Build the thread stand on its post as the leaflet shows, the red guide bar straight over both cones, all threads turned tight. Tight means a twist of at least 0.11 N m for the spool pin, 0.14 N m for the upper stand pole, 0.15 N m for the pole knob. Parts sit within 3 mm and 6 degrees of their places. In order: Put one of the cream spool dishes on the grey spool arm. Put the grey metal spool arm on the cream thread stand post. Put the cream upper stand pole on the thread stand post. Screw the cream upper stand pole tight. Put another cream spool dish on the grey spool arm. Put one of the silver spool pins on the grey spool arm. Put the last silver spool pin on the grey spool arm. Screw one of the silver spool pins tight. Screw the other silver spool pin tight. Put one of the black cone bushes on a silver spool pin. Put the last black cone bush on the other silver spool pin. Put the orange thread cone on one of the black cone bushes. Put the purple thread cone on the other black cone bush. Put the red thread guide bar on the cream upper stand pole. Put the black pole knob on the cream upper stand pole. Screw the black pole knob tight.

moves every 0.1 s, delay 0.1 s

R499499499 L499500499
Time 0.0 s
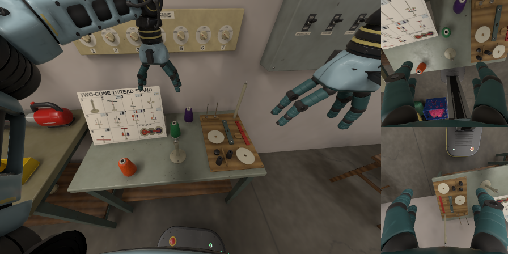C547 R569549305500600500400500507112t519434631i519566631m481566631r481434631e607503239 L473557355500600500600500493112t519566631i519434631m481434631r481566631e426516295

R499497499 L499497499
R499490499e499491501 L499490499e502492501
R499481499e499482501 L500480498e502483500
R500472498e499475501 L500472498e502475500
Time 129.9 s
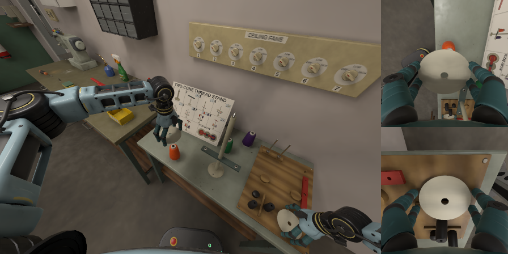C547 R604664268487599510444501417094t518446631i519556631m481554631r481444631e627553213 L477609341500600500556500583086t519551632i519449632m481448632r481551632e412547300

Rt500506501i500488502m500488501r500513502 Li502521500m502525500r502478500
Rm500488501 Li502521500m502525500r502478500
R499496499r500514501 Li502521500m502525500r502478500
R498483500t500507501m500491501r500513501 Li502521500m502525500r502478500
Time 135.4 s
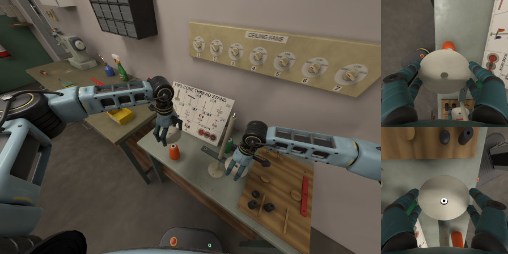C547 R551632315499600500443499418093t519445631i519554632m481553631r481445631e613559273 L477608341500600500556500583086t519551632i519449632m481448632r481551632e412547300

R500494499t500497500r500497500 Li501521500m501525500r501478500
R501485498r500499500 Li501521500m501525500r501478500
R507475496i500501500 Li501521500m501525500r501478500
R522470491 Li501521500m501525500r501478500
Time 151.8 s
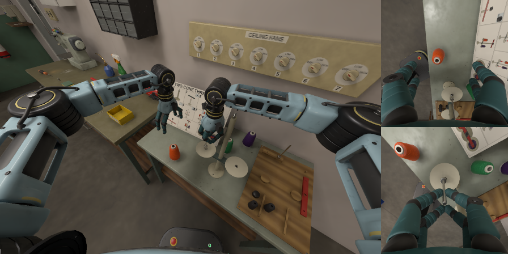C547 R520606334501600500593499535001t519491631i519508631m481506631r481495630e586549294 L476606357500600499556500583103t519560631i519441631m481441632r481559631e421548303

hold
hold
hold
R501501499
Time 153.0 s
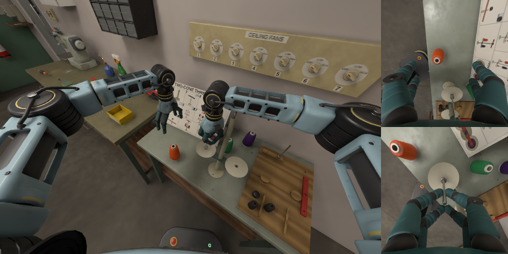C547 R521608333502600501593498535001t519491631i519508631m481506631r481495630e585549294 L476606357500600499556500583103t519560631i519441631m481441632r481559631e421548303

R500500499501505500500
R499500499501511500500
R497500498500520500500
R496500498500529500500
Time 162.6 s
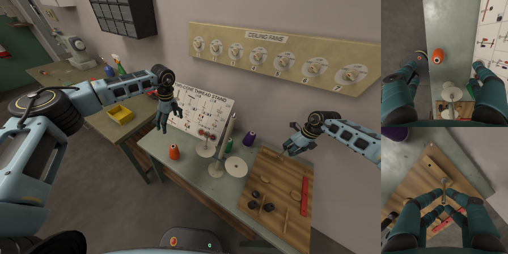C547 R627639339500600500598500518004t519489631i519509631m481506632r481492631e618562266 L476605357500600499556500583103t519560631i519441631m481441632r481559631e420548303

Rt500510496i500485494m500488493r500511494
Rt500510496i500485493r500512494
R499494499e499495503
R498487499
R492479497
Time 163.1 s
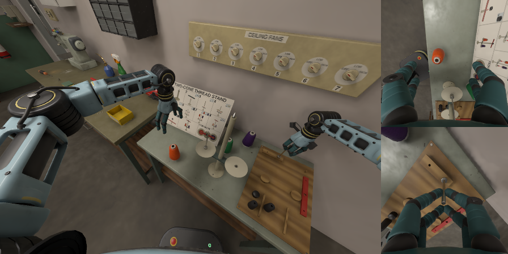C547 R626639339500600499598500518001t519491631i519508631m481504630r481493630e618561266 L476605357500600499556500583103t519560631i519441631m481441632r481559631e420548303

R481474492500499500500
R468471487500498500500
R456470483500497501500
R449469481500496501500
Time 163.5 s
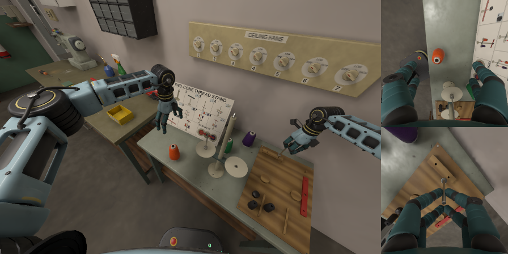C547 R621631337500600500598500519001t519491631i519508631m481505630r481493630e620558262 L476606357500600499556501583103t519560631i519441631m481441632r481559631e420548303

R445470479499496501500
R445469479499496500500
R444470479499496501500
R444469479499496501500
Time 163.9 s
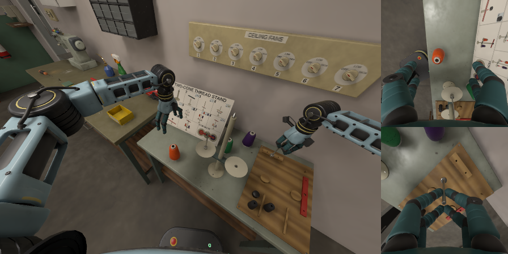C547 R607622332500600500597500523001t519491631i519508631m481505630r481493630e623555257 L476606357500600499556501583103t519560631i519441631m481441632r481559631e420548304

R444470478499496501500
R444469478499496501500
R444470479499496501500
R444471479499496501500e493490515
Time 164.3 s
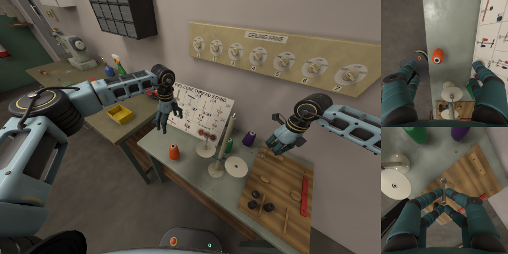C547 R586611323500600500596500528001t519491631i519508631m481505630r481493630e623552256 L476606357500600499556501583103t519560631i519441631m481441632r481559631e420548304

R443475479499496500500e491491520
R442481478499496500500e488492524
R441489477e485493527
R449499480499497501500e485497525
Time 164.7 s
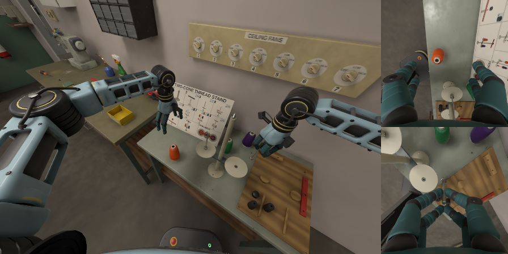C547 R567603316501600500595499532001t519491631i519508631m481505630r481493630e621550262 L476606357500600499556501583103t519560631i519441631m481441632r481559631e420548304

R463512485 Le501499500
R479516491
R491512495
hold
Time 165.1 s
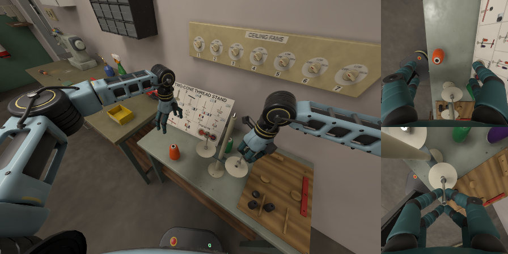C547 R554605311500600499594500535001t519491631i519508631m481505630r481493630e617549268 L476606357500600499556500583103t519560631i519441631m481441632r481559631e421547303

hold
hold
hold
R499501499501500499500
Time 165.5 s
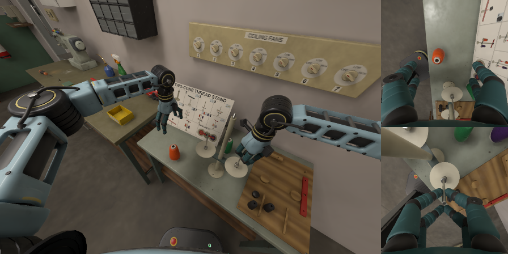C547 R553606310500600499594501535001t519491631i519508631m481505630r481493630e617550269 L476606357500600499556501583103t519560631i519441631m481441632r481559631e420548304

R499502499502500498500
hold
hold
R500499499500500499500
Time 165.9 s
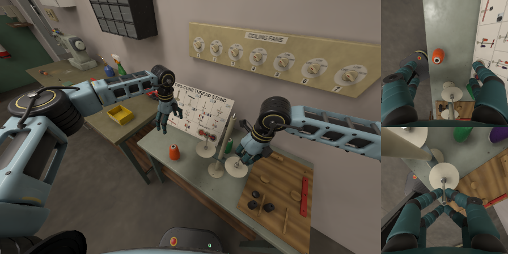C547 R553607310501600501594499535001t519491631i519508631m481505630r481493630e617550269 L476606357500600499556500583103t519560631i519441631m481441632r481559631e421548303

hold
hold
hold
hold
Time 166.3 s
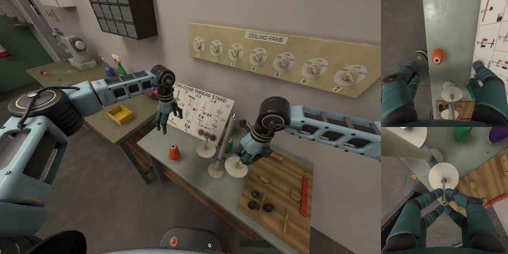C547 R553607310502600500594498535001t519491631i519508631m481505630r481493630e616550269 L476606357500600499556500583103t519560631i519441631m481441632r481559631e421548303

hold
R500500498
hold
hold
R500500499
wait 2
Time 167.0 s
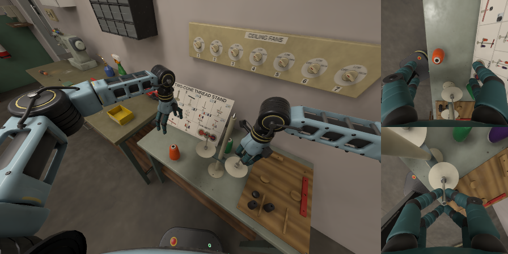C547 R553607310502600500594498535001t519491631i519508631m481505630r481493630e617550269 L476606357500600499556500583103t519560631i519441631m481441632r481559631e421548304

R500501500
R500502500
R500502500
R500502499
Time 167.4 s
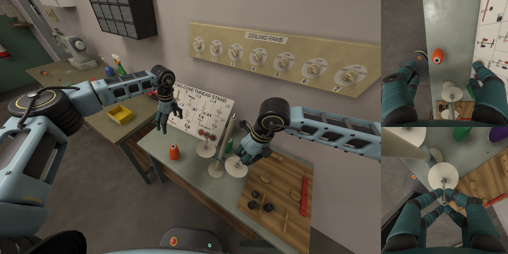C547 R553608311502600500594498535001t519491631i519508631m481505630r481493630e617550269 L476606357500600499556500583103t519560631i519441631m481441632r481559631e421548304

hold
R500502499
R499501499
hold
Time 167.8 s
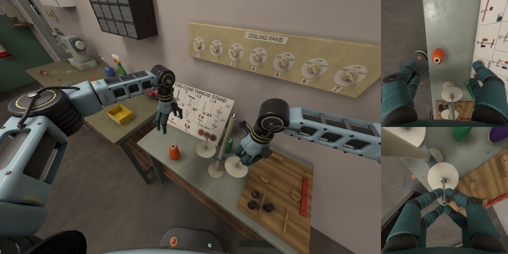C547 R553609311502600500594498535001t519491631i519508631m481505630r481493630e617550269 L476606357500600499556500583103t519560631i519441631m481441632r481559631e421548304

Rt500508497i500485493
hold
hold
R499500498500504500500
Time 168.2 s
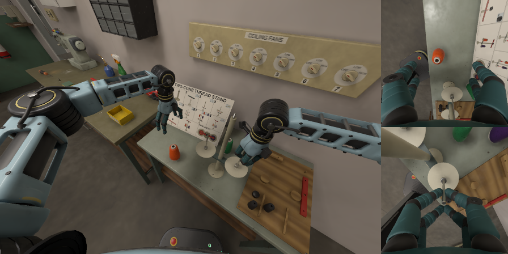C547 R553609311502600500594498535001t519490631i519507631m481505630r481493630e617550269 L476606357500600499556500583103t519560631i519441631m481441632r481559631e421548303

R498500498500510500500
R496501498500520500500
R495500499500529500500
R493500499500539500500
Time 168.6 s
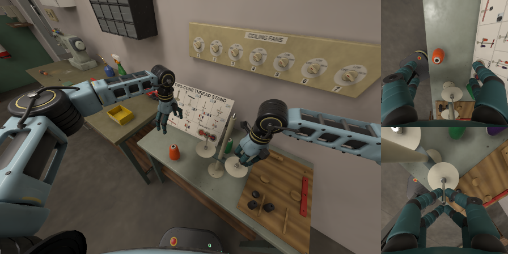C547 R552609310502600500598498521001t519490631i519507631m481505630r481493630e616551270 L476606357500600499556500583103t519560631i519441631m481441632r481559631e420548304

R492500500500547499500
R491500501500552499500
R491500502500554499500
R492500503500555500500
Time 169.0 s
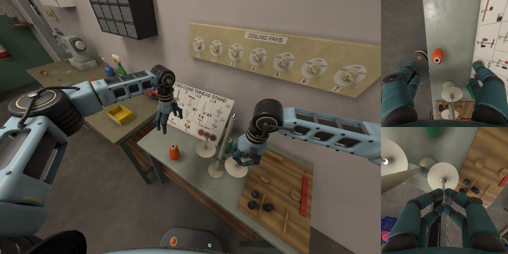C547 R550609311502600499594498467001t519490631i519507631m481505630r481493630e615551272 L476606357500600499556500583103t519560631i519441631m481441632r481559631e421548304

R493500505500555500500
R494500506500555500500
R495500507500555499500
R496500507500555499500e496499506
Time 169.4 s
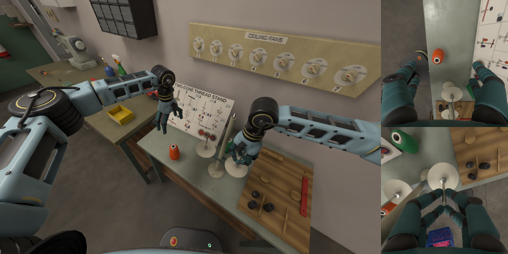C547 R548609312501600498555498416001t519491631i519507631m481505630r481493630e613552274 L476606357500600499556500583103t519560631i519441631m481441632r481559631e421548304

R498500507500551499500e496498505
R499500505501536500500e498499501
R500500502501519500500e500499500
R500500500
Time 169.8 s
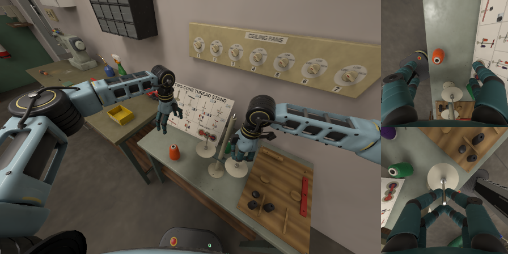C547 R547609315500600498504498400001t519491631i519508631m481505630r481493630e612552275 L476606357500600499556500583103t519560631i519441631m481441632r481559631e421547304

hold
hold
hold
R500500499500499500500t500504499i500492497m500494498r500506498 L508497497500491501500t500489500i500511500m500510500r500489500
R500500499500497500500t500501500i500499500m500501500r500501500 L517493495500479502500
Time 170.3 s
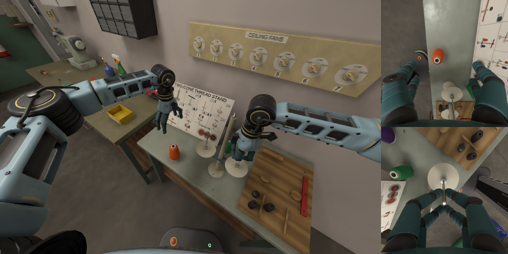C547 R547609315500600498501498400001t519491631i519508631m481505630r481493630e612551275 L476606357500600499556500583103t519560631i519441631m481441632r481559631e421547304

R500499498500493501500t500498500i500502500m500502500r500498500 L530487492499462502500t500490499i500511499m500510499r500489499
R501497497501486502500t500496500i500504500m500504500r500496500 L539483490499450502500t500490499i500510499m500510499r500490499
R501495495502476503500t500493500i500508499m500508500r500493500 L543481489498442502500t500489500i500511500m500510500r500489500
R502493493504467503500t500494500i500508499m500508500 L544481488498439503500t500488500i500512500m500512500r500488500
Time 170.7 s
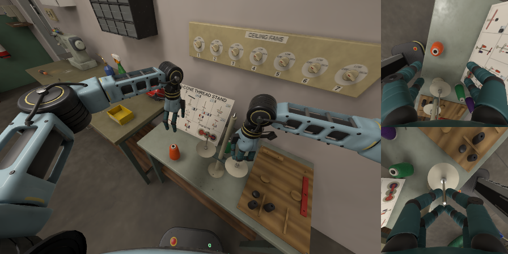C547 R547608314499600498509498400006t518489631i519510632m481507631r481491631e612551275 L484602355499600498523502597079t519547631i519453631m481452631r481547631e427545305

R502491491505456504500t500497499i500505499m500507500r500495500 L542480488497438502500t500488500i500512500m500512500r500488500e540488503
R503490491506449504500t500500499 L540480487497437502500t500488500i500512500m500511500r500488500
R505489491507444503500t500501500r500498500 L537481486497437501500t500488500i500512500m500512500r500488500
R506490492508443502500 L536483485497437500500t500488500i500512500m500512500r500488500
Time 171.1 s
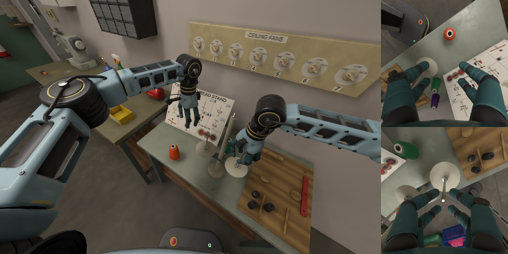C547 R547606312495600502553504415017t518484631i519517631m481515631r481485631e615551271 L499596351499600494452505588051t519533631i519466631m481465631r481534631e440542306

R507493493508442501500 L533492485497438499500t500488500i500512500m500512500r500488500
R507496495508442500500e509499485 L530502484497439499500t500495500i500512500m500513500r500488500
R508498497507442498500i500499500e506499489 L526514484497444498500t500495500i500505500m500506500r500494500
R508499499506442497500e505499492 L521523486498452498500t500497500i500505500m500506500r500495500
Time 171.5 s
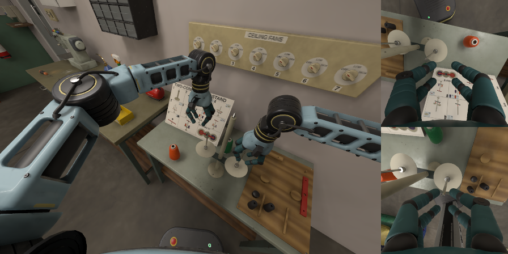C547 R550603310490599506594511468016t518484631i519517631m481516631r481484631e619551265 L511592347504600491406507532024t519519631i519479631m481478631r481521631e447540306

R508500500506442496500e503501494 L513527490499467498500t500496499i500504498m500504498r500496498
R508500501506442496500e502499495 L506527494500482499500t500492497i500512496m500512496r500488496
R508500503506442496500 L501519496500493499500t500499500i500501500m500502500r500499500
R507500504506442496500 L499509498t500501501m500499501
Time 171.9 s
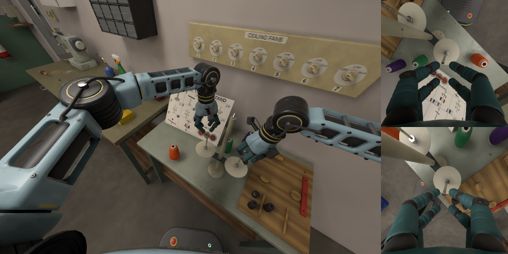C547 R553603310490599507593507536016t518484631i519516631m481516631r481484631e621551262 L517601343509599493401508488014t519515630i519485630m481485630r481514630e447543306

R506500505506441496500 Li500495502
R504500506506441496500 Li500497501
R503499508506442496500
R501499508506442496500
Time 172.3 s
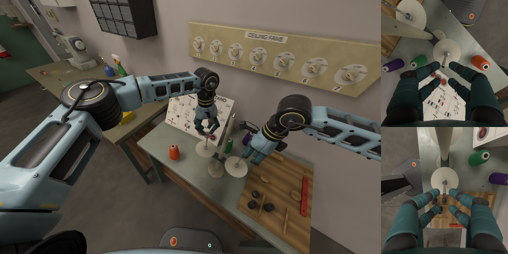C547 R555603312490599507549499587015t518484631i519516631m481516631r481484631e621551261 L517603343510599493401509486016t519515631i519484631m481484631r481515631e446544307

R500499509506442496500
R498498508506442496500e496498507 Le501501500
R497498508506442496500e496498508
R495498507506445496500e496498508
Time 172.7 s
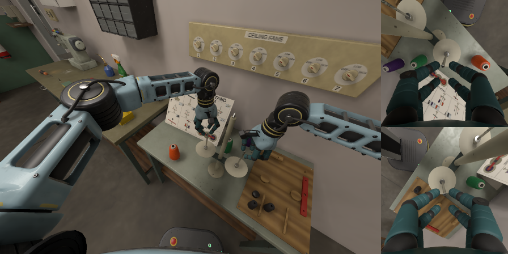C547 R556603316490599507482492598015t518484631i519516631m481516631r481484631e620552263 L517603343510599493401509486016t519516631i519484631m481484631r481515631e446544307

R496499505505461498500e496500506
R497499502e498500503
R499499500501493500500
hold
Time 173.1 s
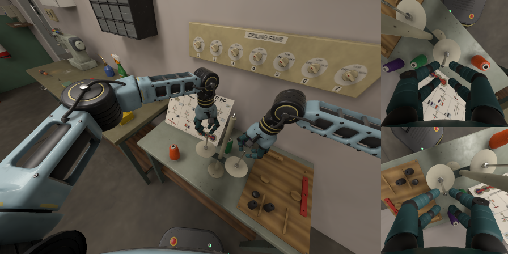C547 R555603318489599507437488576015t518484631i519516631m481516631r481484631e619551265 L517603343510599493401509486016t519516631i519484631m481484631r481515631e446544307

hold
hold
Rt500505500i500496500m500496500r500504500 L501500498t500495500i500505500m500505500r500495500
L503500497
Rt500505500i500496500r500504500 L503499497t500495500i500505500m500505500
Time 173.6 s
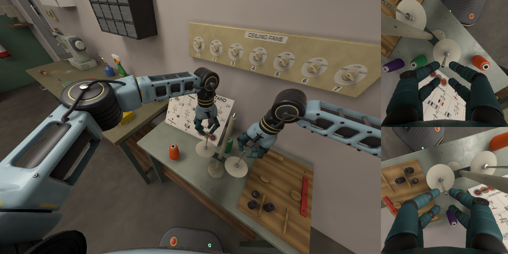C547 R555603318489599507435488575014t518485631i519515631m481515631r481484631e619551265 L517603343510599493401509486015t519515631i519484631m481484631r481515631e446544307

Rt500505500i500496500m500496500r500504500 L502499497t500495500i500505500m500505500r500495500
Rt500505500i500496500m500496500r500504500 L500499498t500499500i500505500m500505500r500495500
Rt500505500i500496500m500496500r500504500 Li500505500m500505500r500495500
Rt500500499i500501500m500496500r500504500 Lt500500499i500505500m500505500r500495500
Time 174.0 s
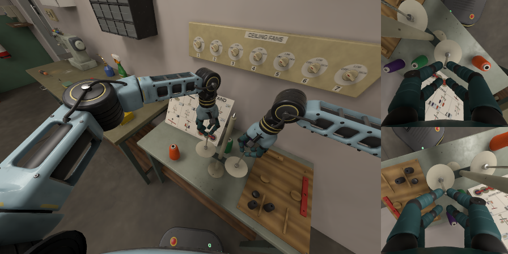C547 R555603318489599507435488575004t518491631i519511631m481510631r481489631e619551265 L519603343510599493401509486005t519511632i519490631m481491631r481509631e447544307

R500500498500504500500i500501500m500496500r500504500 L500500499500503500500t500494498i500505498m500504498r500496498
R501500495498523501500t500499499m500496500r500504500 L503499499502522498500t500487495i500513493m500513493r500487493
R502500492495545502500t500508497i500489496m500492496r500508496 L506499498504544496500t500481491i500521487m500521487r500479487
R502500490493561504500t500515494i500480491m500484491r500516491 L509498497506560495500t500481491i500523486m500523486r500477486
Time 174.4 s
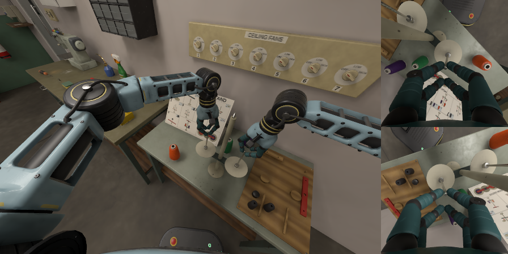C547 R555603317490599507441488580005t518491631i519512631m481507631r481493631e620551264 L519603343510599492401509493002t519511631i519493631m481494631r481506631e448544307

R501501489493566504500t500519491i500474485m500477485r500523485 L510498495507566495500t500482491
R499500488493568504500i500475486m500478486r500522486e502499494 L509498493508568494500
R497500489493569504500m500479487r500521487e502497495 L508498491507569494500
R495500490493569505500e501498498 L506498490507569494500
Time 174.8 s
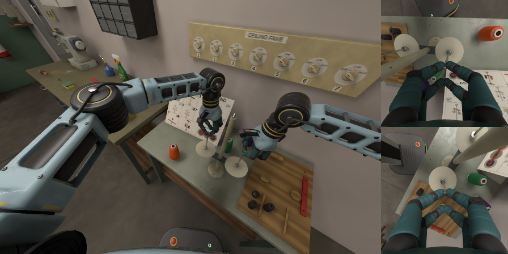C547 R556604314490599507511494599000t518494630i519509631m481505630r481495630e621552262 L522603341510599492422512562000t519509631i519493631m481495630r481505630e450546307

R494500491493569505500e500500500 L505498489507569495500
R492499492493569505500e499500502 L503498489507569495500
R491499494492569505500e497499505 L501498488507569495500
R490499496492569505500e496498507 L499499488507569494500
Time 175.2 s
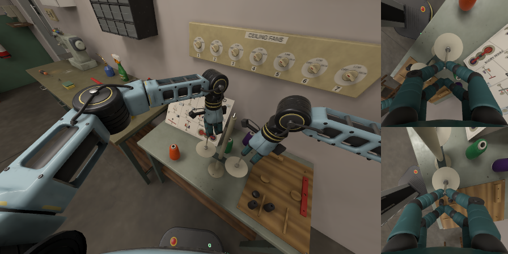C547 R554604311490599507580504560000t518493631i519509631m481505630r481495630e622551261 L524603338509599493492508599000t519509631i519493631m481495630r481505630e451547307

R490499498492569504500 L497499489507569494500
R490499500493569504500 L495499490507569494500
R490499502493569504500 L493499491507569495500
R491499504493569504500 L492500492507569495500
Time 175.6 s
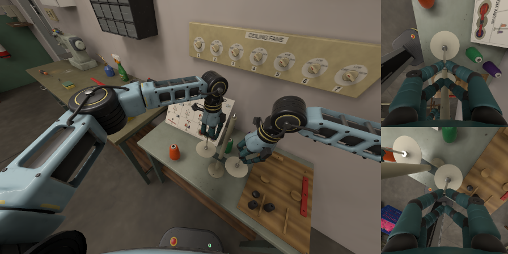C547 R551603310490599506598511482000t518493631i519509630m481505630r481495630e620551264 L523603335510599493567498574000t520508631i519493631m481495630r481505630e447548307

R493499506493569505500e494499510 L491500494507569495500t499484492i501524486
R494499507493569505500e494497509 L490500497507569495500
R496499508493570505500 L490500499506569495500
R498499509493570504500 L491501501506569495500i501524485
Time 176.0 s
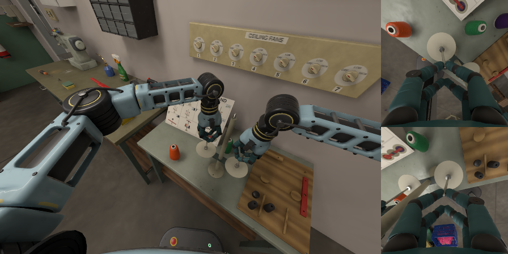C547 R548603312489599507553512416000t518493631i519509630m481505630r481495630e618551267 L519603333510599494599490502000t519508631i519492631m481495630r481505630e443549307

R500499509493569504500i499477487 L492500503507569495500
R503499509493569504500 L493500504507569495500
R505499508493569505500 L494500506507569495500
R507500507493569505500e499499501 L496500507507569495500i501524486
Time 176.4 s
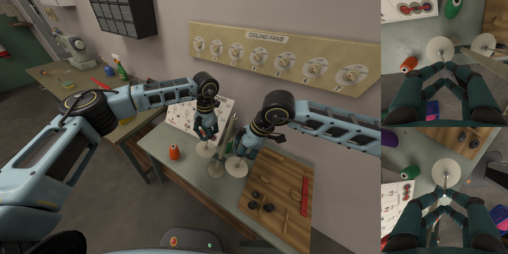C547 R547602316490599507474504403000t518493631i519509630m481505630r481495630e617550269 L516603335510599493570488429000t519508631i519492630m481495630r481505630e441550307

R508500505493569505500e499496500 L497500508507570495500i501524486
R509500504493569504500 L499500508507570495500i501525486
R510500502493569504500 L500499508507569495500t499486493i501525485
R510500500493569504500 L502499509507569495500i501524485
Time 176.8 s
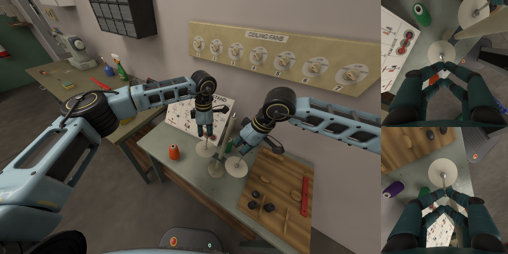C547 R549602318490599507412494453000t518493631i519509631m481505630r481495630e616549269 L515603338510599493495494400000t519506630i519493630m481495630r481505630e441551307

R509500498493565504500 L501499509507565495500t500488493i500521487
R506500498495546503500i499475486 L499499507505546496500
Ri499475486 L498499504503524498500
R500499499499508500500i499475486 Lt499487493
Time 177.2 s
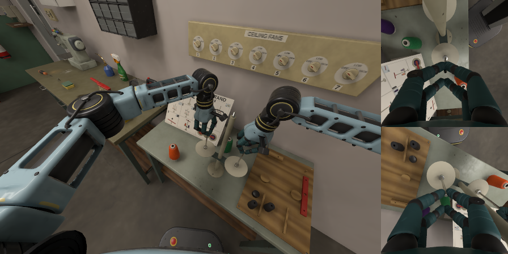C547 R552602319490599507404489525000t518494630i519510631m481505630r481495630e617549267 L516603341510599493429502430000t519505629i519496629m481495630r481505630e443552307

Ri499475486 L496499502501502500500
Ri498475486
R498499499500500500500i498475486
Rt501515492i498475486
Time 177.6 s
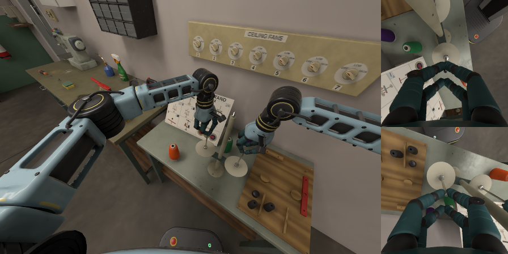C547 R553602319490599507406489532000t518494630i519510631m481505630r481495630e617549268 L517603341510599493424503436000t520505629i519496630m481495630r481505630e443552307

Ri498475486 L498500499500500500500
Ri498475486
Ri498474486
Ri498474486
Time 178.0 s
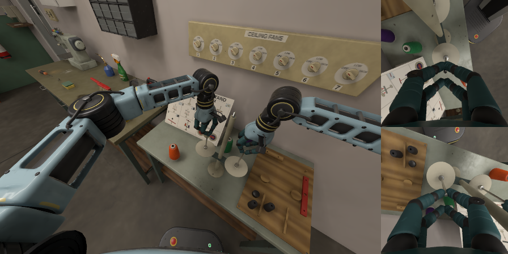C547 R553602319490599507406489532000t518494630i519510631m481505630r481495630e617549267 L517603341510599493423503436000t519505629i519496630m481495630r481505630e444552307

Ri498475486 L499499499
Ri498474485
Rm500480487 Li500521487
Rr500520487 Lt499488493m500521486r500479486
Rm500481487r500519487 Li500520487
R498499499500499500500t501508497i500486494m500491495r500509495 L497499500500499500500t499491494i500517489m500517488r500483488
R498499499501498500500t500499500i500499500m500503500r500497500 L495499502500497500500t500500498i500505495m500506495r500495495
